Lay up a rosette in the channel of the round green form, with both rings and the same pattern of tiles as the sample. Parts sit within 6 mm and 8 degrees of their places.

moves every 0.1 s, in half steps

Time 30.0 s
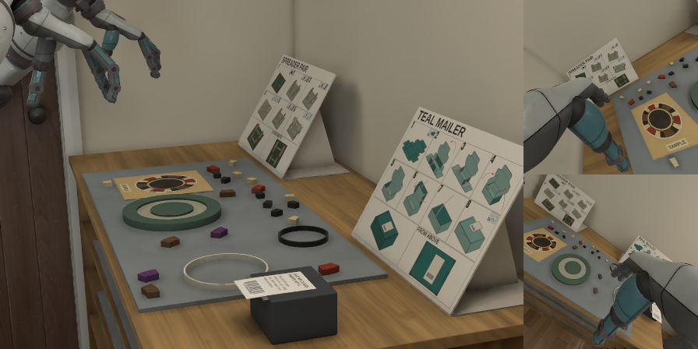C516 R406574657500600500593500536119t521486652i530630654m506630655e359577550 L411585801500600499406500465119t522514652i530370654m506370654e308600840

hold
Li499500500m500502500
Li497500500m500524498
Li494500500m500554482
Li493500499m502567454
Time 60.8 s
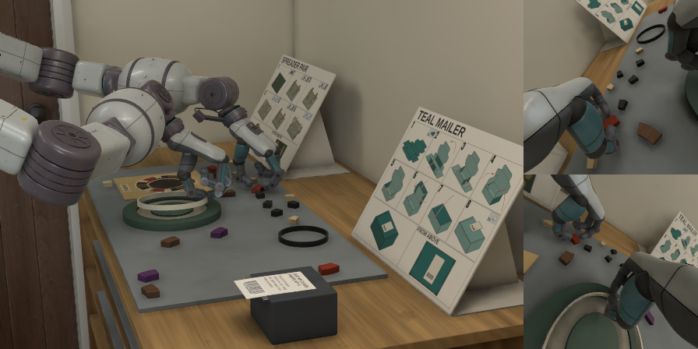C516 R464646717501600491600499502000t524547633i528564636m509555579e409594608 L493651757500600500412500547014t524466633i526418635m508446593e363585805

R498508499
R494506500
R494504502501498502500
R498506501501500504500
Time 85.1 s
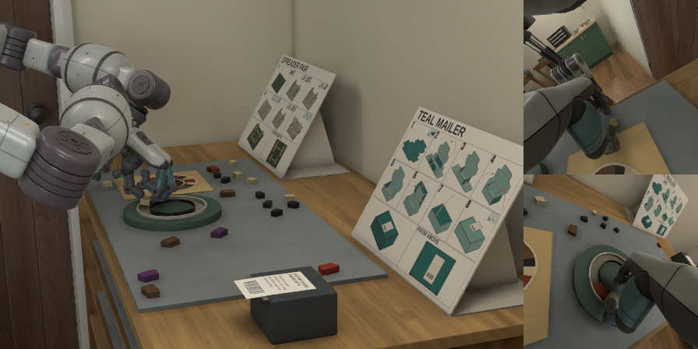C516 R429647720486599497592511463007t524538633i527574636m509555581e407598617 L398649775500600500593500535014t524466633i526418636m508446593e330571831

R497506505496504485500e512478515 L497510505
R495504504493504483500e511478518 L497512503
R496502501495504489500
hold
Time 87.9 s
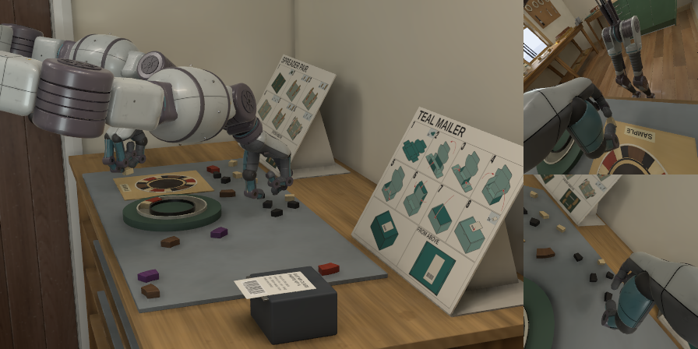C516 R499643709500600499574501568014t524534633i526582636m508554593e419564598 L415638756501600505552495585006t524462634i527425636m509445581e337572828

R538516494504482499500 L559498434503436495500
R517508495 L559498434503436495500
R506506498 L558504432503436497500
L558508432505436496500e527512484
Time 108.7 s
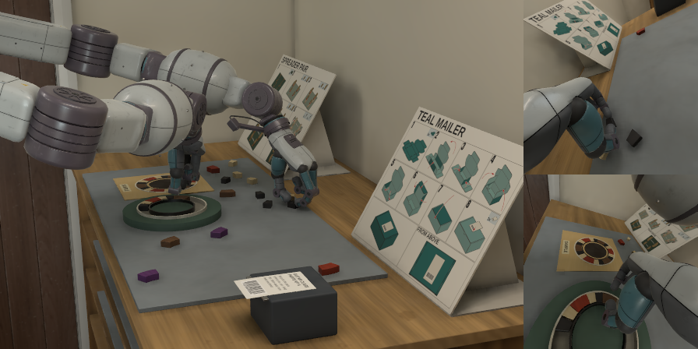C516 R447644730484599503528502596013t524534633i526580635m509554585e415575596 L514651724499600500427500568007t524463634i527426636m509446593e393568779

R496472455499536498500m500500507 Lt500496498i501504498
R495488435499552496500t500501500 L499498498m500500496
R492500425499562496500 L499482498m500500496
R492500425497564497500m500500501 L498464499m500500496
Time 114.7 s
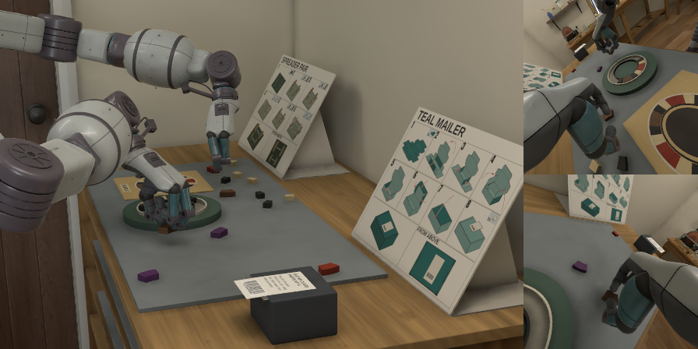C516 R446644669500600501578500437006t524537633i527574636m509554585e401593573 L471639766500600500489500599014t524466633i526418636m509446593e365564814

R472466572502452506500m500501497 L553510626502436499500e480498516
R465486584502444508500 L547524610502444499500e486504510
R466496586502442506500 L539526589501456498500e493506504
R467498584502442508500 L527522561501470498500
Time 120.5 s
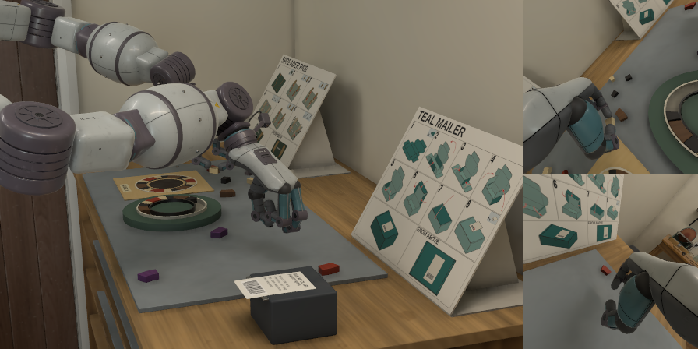C516 R503639639499600501563501422014t524534633i526583636m509554593e408579574 L467638754493600500401493509007t524463633i527426635m509445581e354556823

R583532419498536499500e518498543 L474502420501440504500
R569526435498528499500 L474500420501438504500
R548520456499520498500 L474504420499440504500
R529514471499512496500 L474512420499440504500
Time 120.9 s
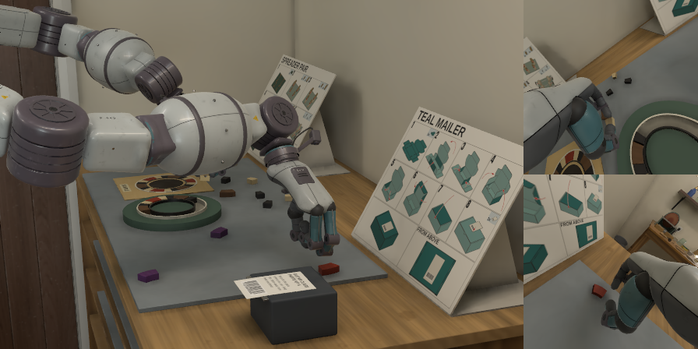C516 R517645625498600501545501411014t524534633i526583636m509554593e411578582 L462638738491600496406491468007t524463633i527426635m509445581e363561816

R513508488 L477522430499448504500
R505504496498502499500 L480526441501458504500e548528449
L486524462501470504500e535518461
L491518475501482504500
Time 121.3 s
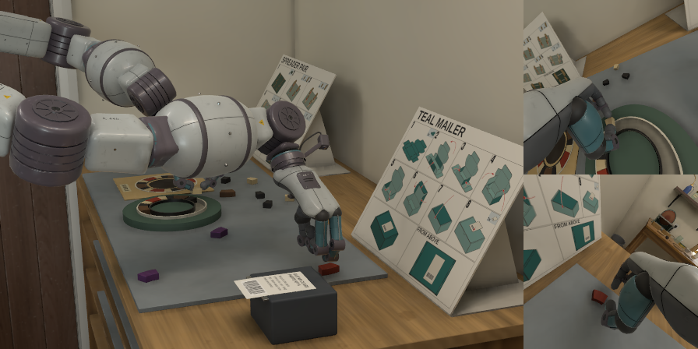C516 R519646623499600500543500410014t524534633i526583636m509554593e412578584 L458642726491599493420489441007t524463633i527426635m509445581e372567806

L495510491501492502500
L499504496
hold
hold
R500500500
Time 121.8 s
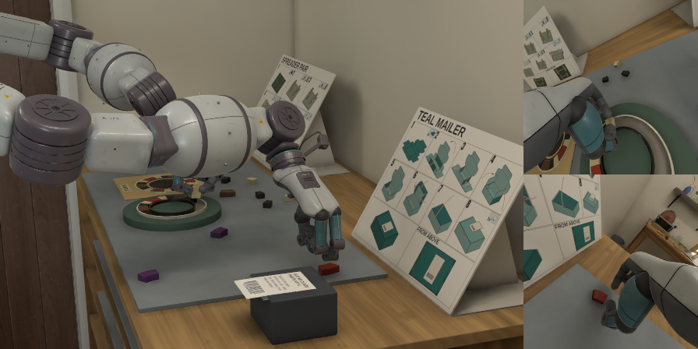C516 R519646623500600500543500410014t524534633i526583636m509554593e412578584 L457643724491599493422488438007t524463633i527426635m509445581e373568805

L501502502500496500500
R505504503500498500500 L499504504500490500500
R507506502 L499508504500488500500
R507508504500496500500 L501512502
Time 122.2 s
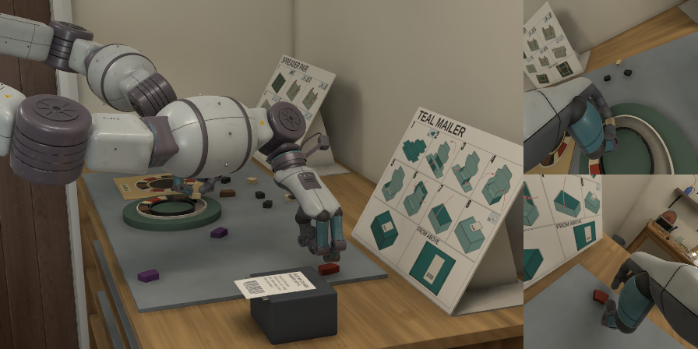C516 R519646624499600500544500410014t524534633i526583636m509554593e412578585 L457644725491599492425488434007t524463633i527426635m509445581e374569804

R507506504 L502512501
R507508504502496499500 L502508501
R507508502 L501504502501498498500
R507508502499498498500 L498506501504498493500
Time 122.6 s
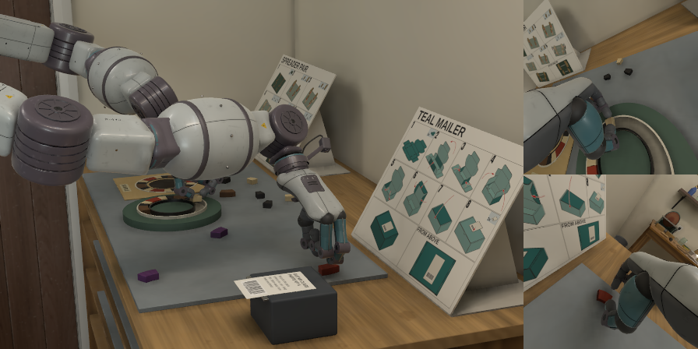C516 R521648624499600500546501411014t524534633i526583636m509554593e412579586 L458646725492599492426489433007t524463633i527426635m509445581e374570804

R507506504499498498500 L496506499509498489500
R507508502500496500500 L496506499511498487500
R506508500 L497504497509498489500
R504510501500498500500
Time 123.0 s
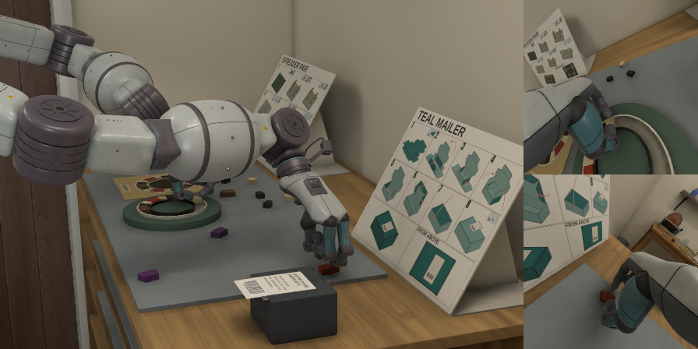C516 R522649625500600500547500412014t524534633i526583636m509554593e412579588 L457647725500600498427498432007t524463633i527426635m509445581e374571803

R505510503 L500502500503500497500
R504512501499498498500 L501500502
R502510501
hold
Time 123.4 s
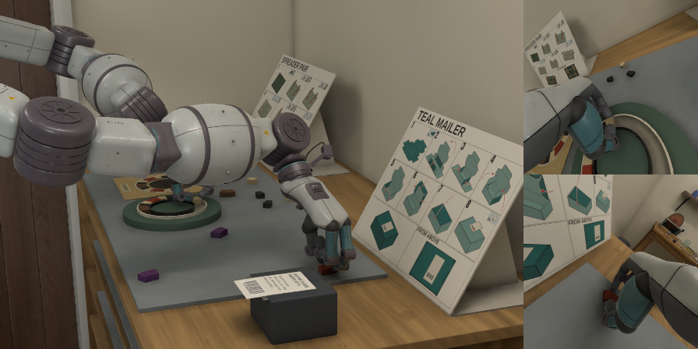C516 R523652625500600500548500412014t524534633i526583636m509554593e412580589 L457647725501600500427500432007t524463633i527426635m509445581e374572803

hold
R501502502i500498500 L500500500
R501504502501500502500t500504500i500495500 L500502500t500499500i500501500
Ri500494500 Lt500501500i500499500
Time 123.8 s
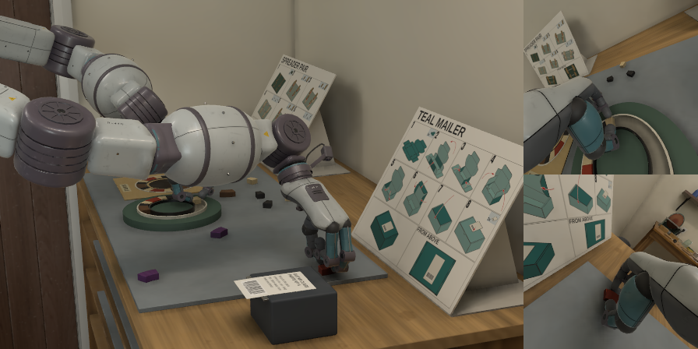C516 R523652625500600500548500412010t524536633i526580636m509554593e412580589 L457647725501600500427500432007t524463633i527426635m509445581e374572803

Rt500504500i501494500 L500498500
Ri501494500 L500486500t500501500i500498500e503488503
Rt500502500i501494500 L501472502t500502500i499497500m500500502e502482506
Rt500497499i500499499 L504460505500508500500t500505500i499493500m500501506e494474516
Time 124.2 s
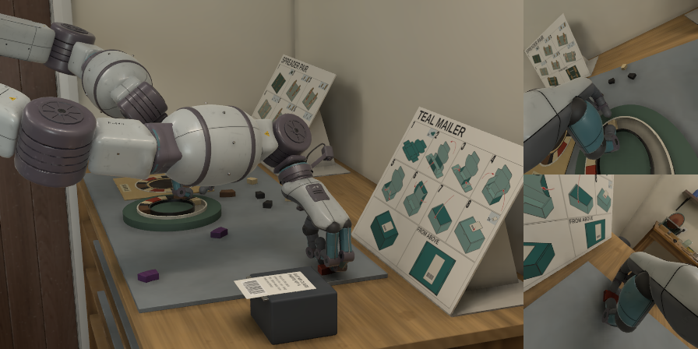C516 R523652625500600500548500412006t524537634i527574637m509554593e412580589 L457644726501600500427500432010t524465633i526424635m509445582e374570803

Rt500500498i500498498m500500499 L504462513500520500500t500503500m500500508e484472525
Rt500502498i500498498m500499496 L509474526500538500500t500501500m500500507e467468544
R500498500t500503499i500497499 L511490539498554501500t500498500i500498500m500500506e449468556
R500482500i501496499m500500496 L512498544498564501500e440468560
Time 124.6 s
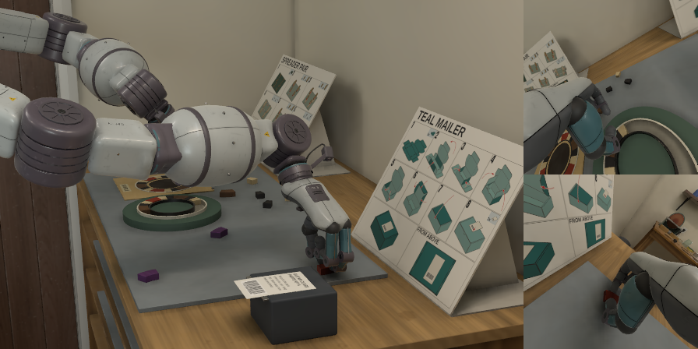C516 R523652625500600500548500412006t524537633i527574635m509553589e412580589 L459640731500600500410500456014t524466633i526418635m509446591e369564810

R499464502t500504499m500500496 L515498546498566501500e439468556
R490452515500494500500m500500496 L514500544498566501500e441470549
R476448534502486501500m500500496 L514500544498566499500e448470543
R454448567502474501500e494486462 L515500546498566499500e454468536
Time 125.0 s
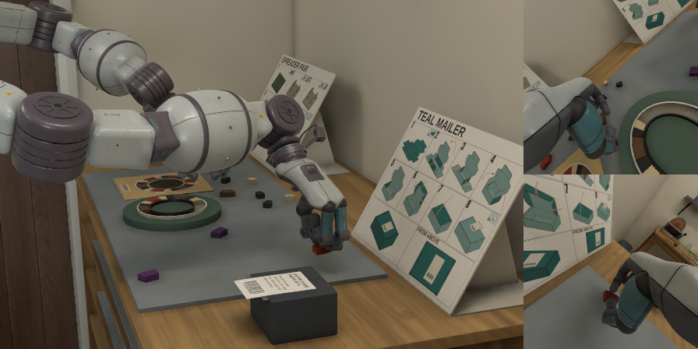C516 R520642630500600501554501416006t524537633i527574636m509553585e412577585 L462639740500600500400500500013t524466633i526418635m509446592e358557820

R435458595503462503500i500496498m500500497e492494465 L512504544498564501500
R428474607503458503500e491500475 L514500542498560501500
R431490602504460505500m500501498e492506486 L513500540498556501500e491462511
R435502595504462505500e494510493 L514502538498554501500e500466506
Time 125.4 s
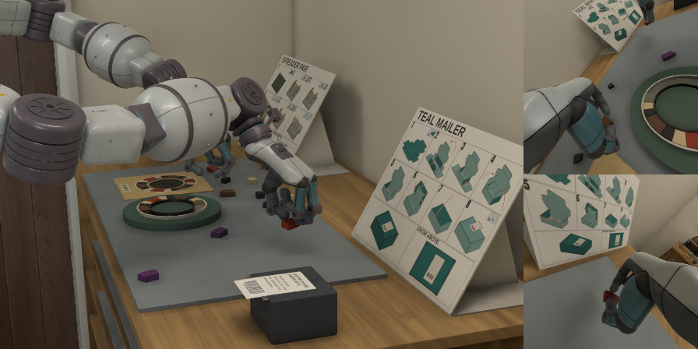C516 R506638650498600502575503433006t524537633i527573636m509554582e411577580 L464640748500600500408500540013t524466633i526418635m509446592e353551824

R441502589504464505500e496510499 L516500535498550501500
R442502584503464503500e497508503 L513500534498548501500
R441500587503464503500m500501499e500506506 L511500534498548501500
R440498589503464503500e501506510 L511500534500550500500e502544493
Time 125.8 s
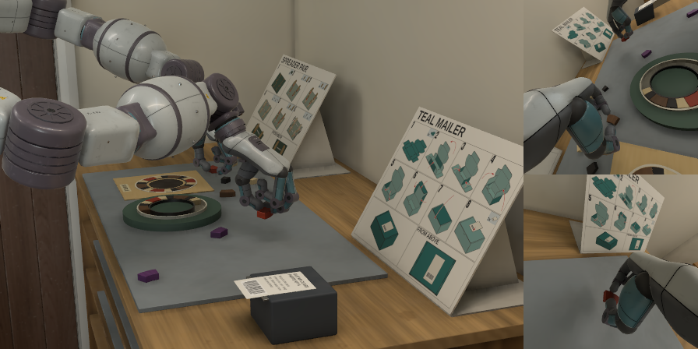C516 R494637667496600502589505454007t524537633i527573636m509555581e410579580 L467639755500600500427500568013t524466633i526418635m509446592e354549824

R437502594502464506500e503508518 L511502534500554500500e505562488
R433502603502460506500e504508524 L513502538498558501500
R427498611502456506500e506504529 L516500543498562501500
R424500614504454505500e508506535 L516500543500564500500
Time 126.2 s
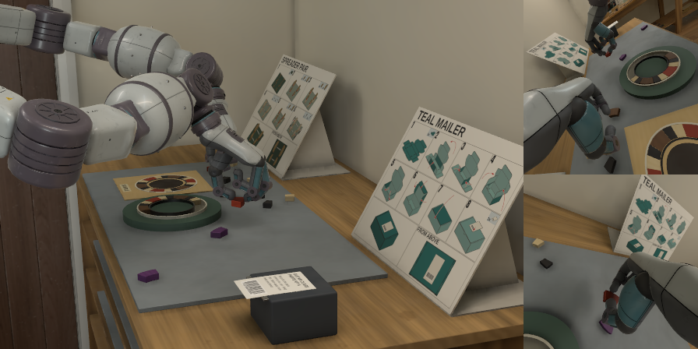C516 R480637688492600501598508481007t524537633i527573636m509555581e411580585 L470639762500600499459501591013t524466633i526418635m509446592e357559820

R422504615502454506500e509508541 L516500541502566499500
R422514615501454504500e507512548 L516502543502566499500
R428520609501458504500e506512550 L516504543502566501500
R438526592501464504500e503512547 L517506545502566501500
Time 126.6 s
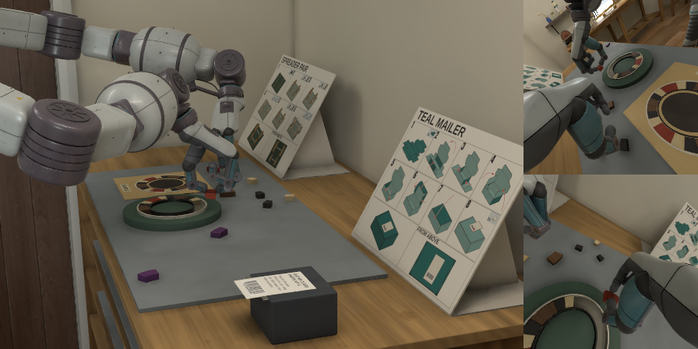C516 R465640710489599499599511511007t524537633i527573636m509555581e413582595 L473640771501600498504502600013t524466633i526418635m509446592e368562811

R453526569501472504500e502514537 L516514541502562501500
R469522544501482504500e499512525 L514522536504552501500
R482514526502490501500e499508513 L509524525505540503500
Re499502504 L507516517504528501500
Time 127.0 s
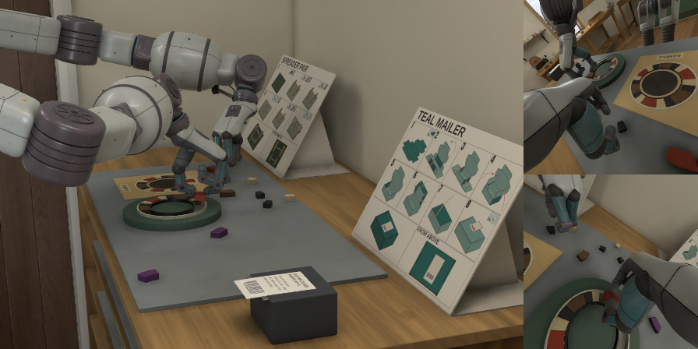C516 R460644719488599497597512523007t524537633i527573636m509555581e413584601 L475644777500600497536502593013t524466633i526418635m509446592e381564798

R497502503 L503512512504516501500
hold
L501502502504502501500
hold
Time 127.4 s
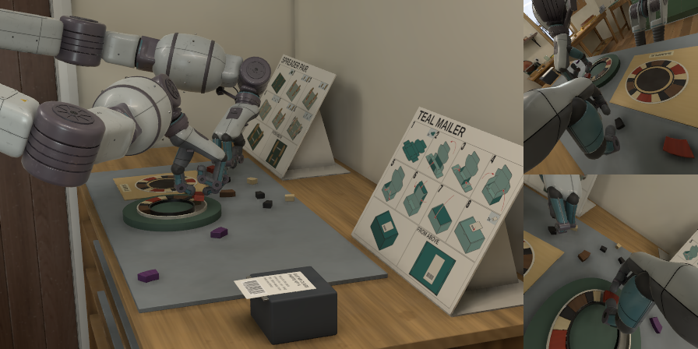C516 R459644719488599498597512523007t524537633i527573636m509555581e413584601 L475645778500600499541501591013t524466633i526418635m509446592e384564794

L500500500
R500500500501500502500
R501500502506502507500 L498502501
R501502502513506511500 L496506501
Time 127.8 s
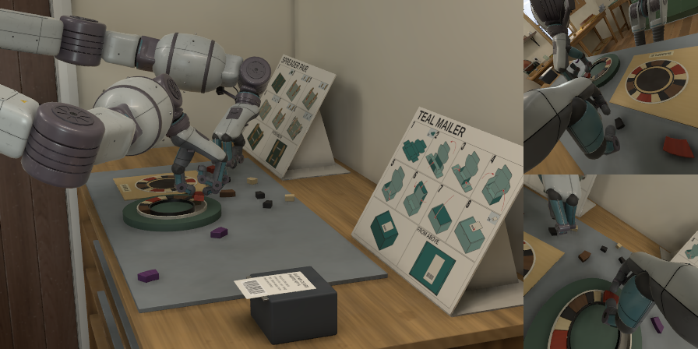C516 R459644719486599500596514522007t524537633i527573636m509555581e413584601 L475645778500600500541500591013t524466633i526418635m509446592e384564794

R502506499513506509500 L494510502
R502508499507504504500 L494510502
R500510500 L494508502
R500512500 L494508502
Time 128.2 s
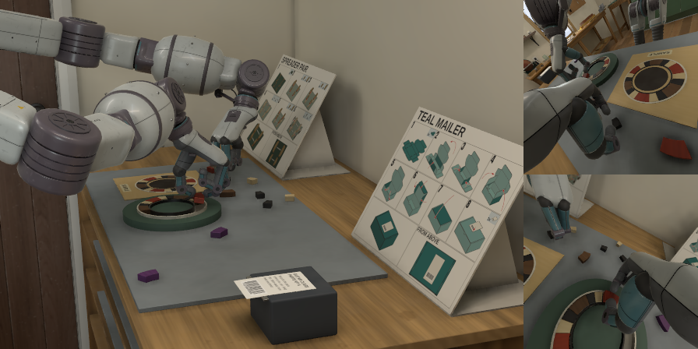C516 R459646719483598506597516521007t524537633i527573636m509555581e411587599 L474647778500600500541500591013t524466633i526418635m509446592e383565795

R500512500 L494510502
R504506501 L494510502502498499500
R502506501501498496500 L496510501
R501506502503496489500 L496510501
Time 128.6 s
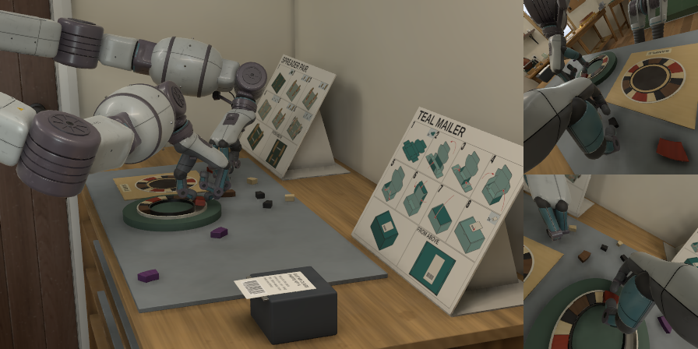C516 R460647720484599506597514521007t524537633i527574636m509555581e411587599 L473649779500600501540499592013t524466633i526418635m509446592e382565796

R494506502504496484500 L496512499
R496504499505498482500 L496510501
R496502499505498486500 L498506501
hold
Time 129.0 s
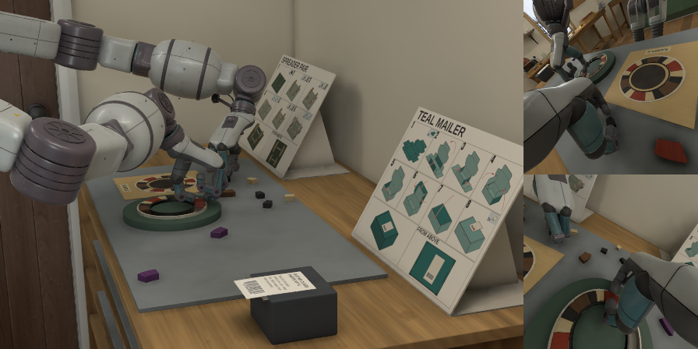C516 R459648720494599509597503524007t524537633i527574636m509555581e409590596 L472651779500600501540499592013t524466633i526418635m509446592e382567796

hold
hold
Rt500503499i501497499 L500502500
R500502500t500501500i500499500
Rt500499500i500501500
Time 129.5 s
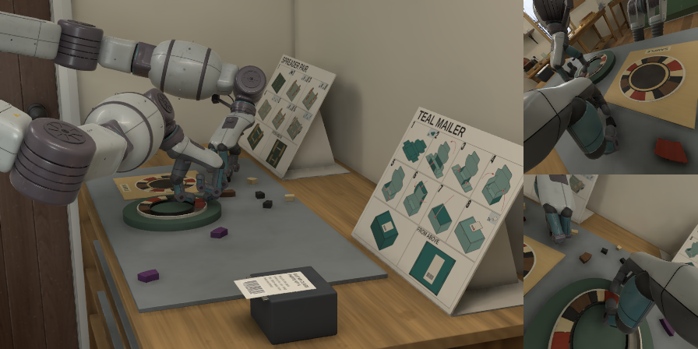C516 R459648720494599509597504524007t524537633i527574636m509555581e409590596 L472651779500600501540499592013t524466633i526418635m509446592e382567796

R500500500
R498486501t500498500i500502500
R502474501t500497500i499506500m500499504
R516462506500504500500t500496500i499508500m500500507e513476509
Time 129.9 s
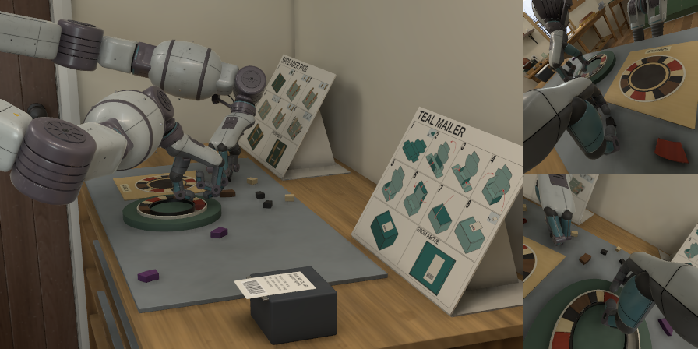C516 R459646720494599509597503524010t524535633i527576636m509555581e410589596 L472651779500600501540499592013t524466633i526418635m509446592e382567796

R536462511498508501500t500498500m500499509e517472524
R572472522496514499500m500500507e521474552
R602490532495520497500t500501500m500500505e519478578
R620502537493524496500e518478597
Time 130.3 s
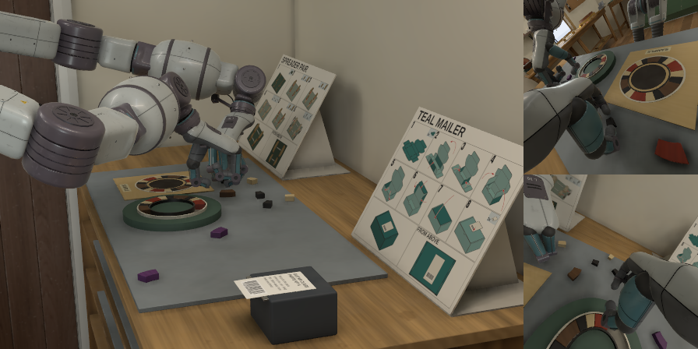C516 R472641723495600507599504515015t524533633i526582636m509554591e413584605 L472651779500600501540499592013t524466633i526418635m509446592e382567796

R625500538493524496500t500501500m500500502e517474605
R622502537493524496500e511474615
R618506536495524495500i500500499e504474621
R602514532494522493500e495476618
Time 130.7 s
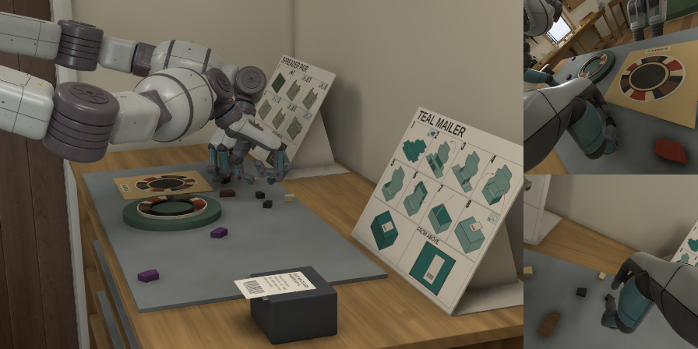C516 R496642731497600503600504498014t524534633i526582636m509554593e416579628 L472651779500600501540499592013t524466633i526418635m509446592e382567796

R584522525496518493500e493472604
R557524518496512495500e494474576
R536514509e497478549
R518506503499502496500e498490523
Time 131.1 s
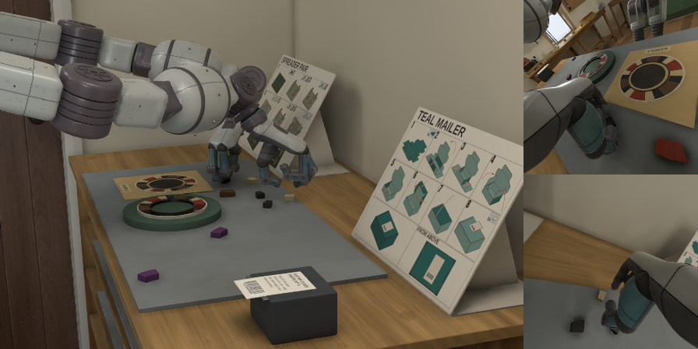C516 R509646735498600500599502489014t524534633i526582635m509554593e415574645 L472651779500600501540499592013t524466633i526418635m509446592e382567796

hold
hold
hold
hold
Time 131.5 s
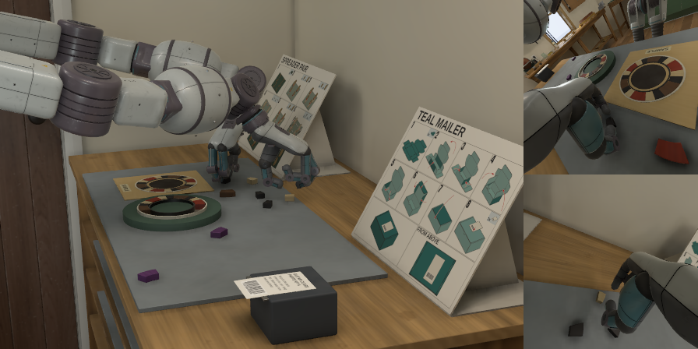C516 R510646734499600500599501489014t524534633i526582635m509554593e414573645 L472651779500600501540499592013t524466633i526418635m509446592e382567796

hold
R501512510500498500500 L500500500
R501524520500496500500
R500528523500496500500
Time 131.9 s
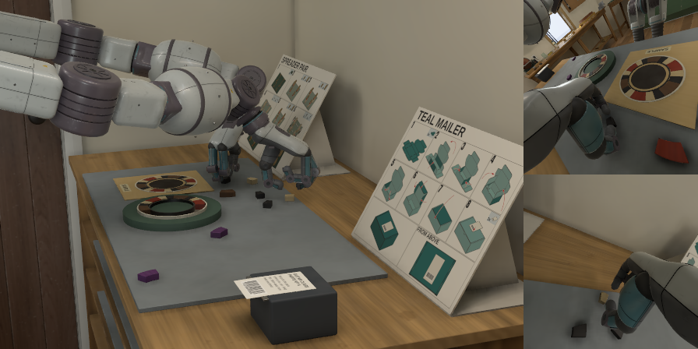C516 R510648736499600500600501490014t524534633i526582635m509554593e413574648 L472651779500600501540499592013t524466633i526418635m509446592e382567796

R502524514
R500516506499498498500
R500512500
R500506500
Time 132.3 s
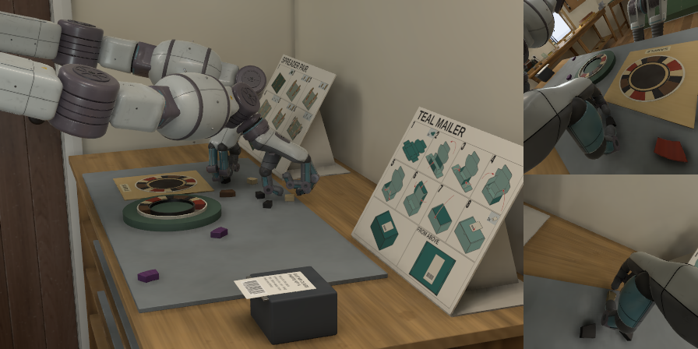C516 R510652738500600500600500492014t524534633i526582635m509554593e412576651 L472651779500600501540499592013t524466633i526418635m509446592e382567796

hold
hold
hold
Rt500503500i500497501
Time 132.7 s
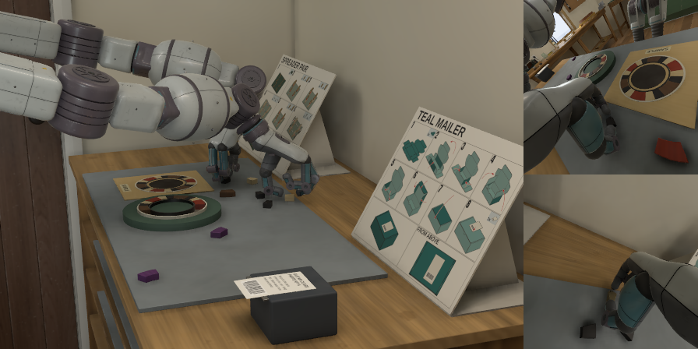C516 R510652739500600500600500492014t524534633i526582635m509554593e412576652 L472651779500600501540499592013t524466633i526418635m509446592e382567796

R502500499t500505500i501495501
Ri501495500
Ri501494500
Ri500494500
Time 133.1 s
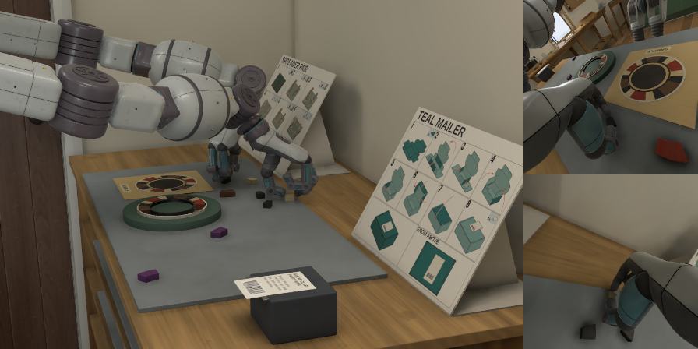C516 R510652738500600500600500492007t524538634i527577636m509554593e412576652 L472651779500600501540499592013t524466633i526418635m509446592e382567796

Rt500501500i500495500
Rt500498499i500499499
Rt501501498i501498498m500500497
R500502500m500499496
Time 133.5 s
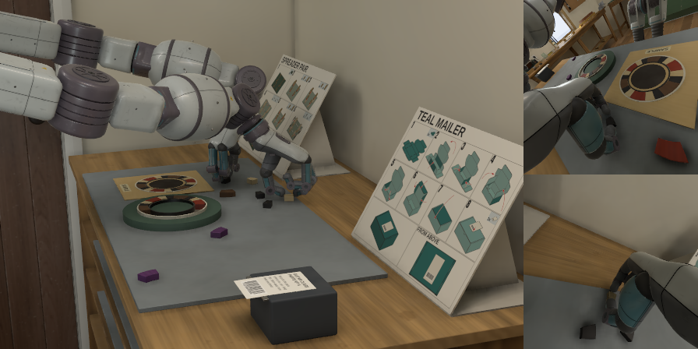C516 R510652739500600500600500492007t524537633i527574635m509554592e412576652 L472651779500600501540499592013t524466633i526418635m509446592e382567796

R500498500t500504499i500497499
R500482500m500500496
R498464499i500496499m500500496
R483450492t501504499m500500496
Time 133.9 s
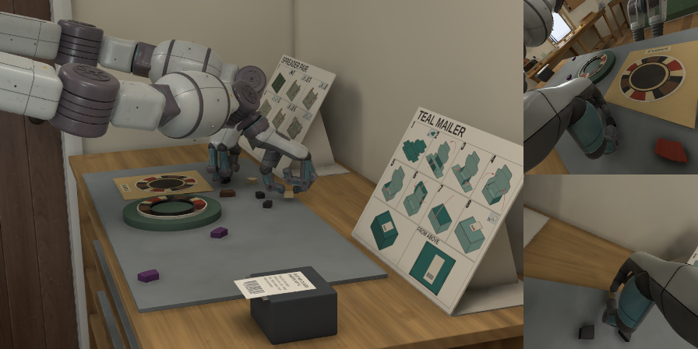C516 R510649739500600500600500492006t524537633i527574636m509554587e413575650 L472651779500600501540499592013t524466633i526418635m509446592e382567796

R463452479501500504500m500500496e523486432
R430460463502502506500m500500496e525496402
R405468447500504508500e520506385
R384482439501504510500t500505498m500501498e511518381
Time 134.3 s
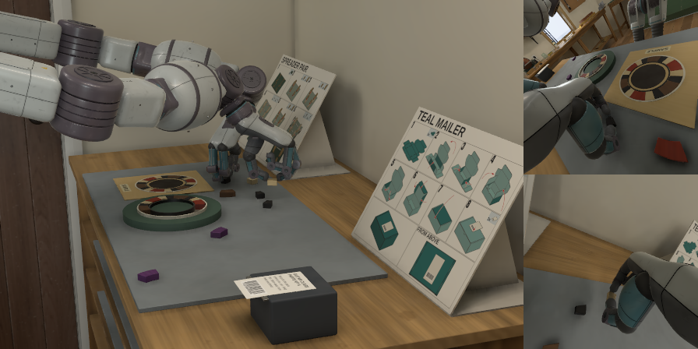C516 R498640732499600501600501490006t525537634i527574636m509554582e417574633 L472651779500600501540499592013t524466633i526418635m509446592e382567796

R379494436501504512500e501522390
R377504436499504513500e493524400
R379512438499504513500e488526412
R394522446499504513500e486528427
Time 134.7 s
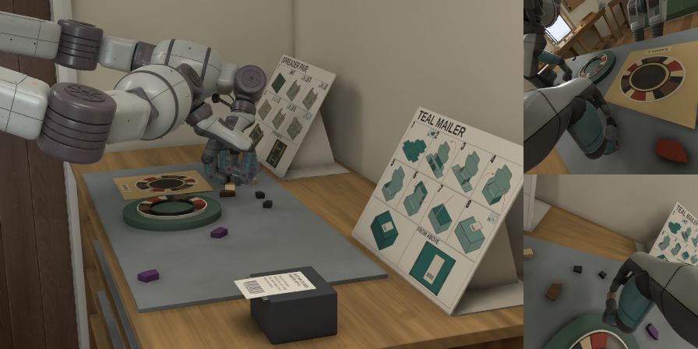C516 R474640720493600502599507488007t524537633i527574636m509555581e416579611 L472651779500600501540499592013t524466633i526418635m509446592e382567796

R414528457e487526444
R440524471500502508500e490518465
R462520481
R483510492499502504500
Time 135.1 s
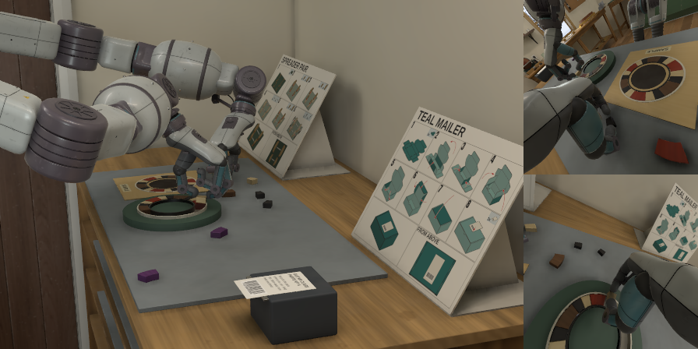C516 R460644713489599503598511486006t524537633i527574636m509555581e414583602 L472651779500600501540499592013t524466633i526418635m509446592e382567796

hold
R498502501499500502500
R500500500
hold
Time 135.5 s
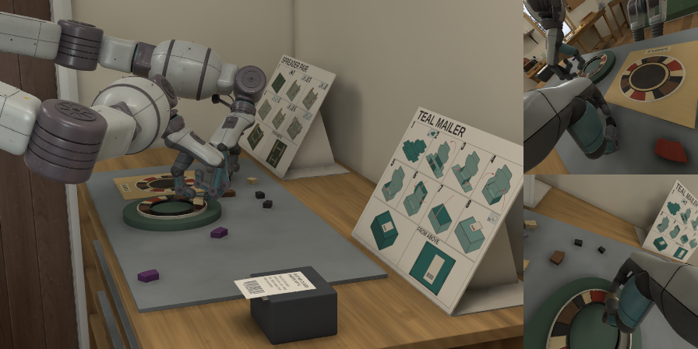C516 R460645713488599502598512486006t524537633i527574636m509555581e414583602 L472651779500600501540499592013t524466633i526418635m509446592e382567796

R500502500498500501500
R499504502492502502500
R499506504490504503500
R499508504
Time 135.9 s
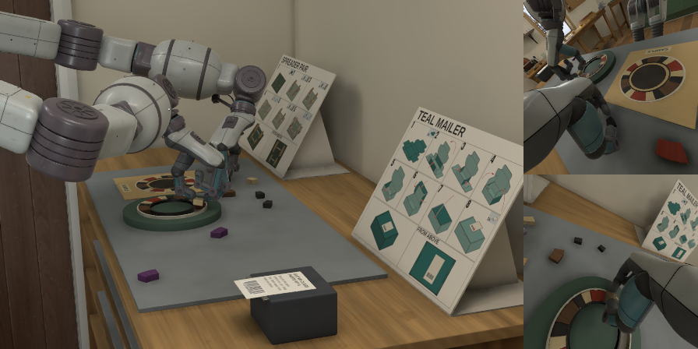C516 R459645713487599498598513484006t524537633i527574636m509555581e414583605 L472651779500600501540499592013t524466633i526418635m509446592e382567796

R501510502
R502508499
R504506499499498498500
R500506500500496492500
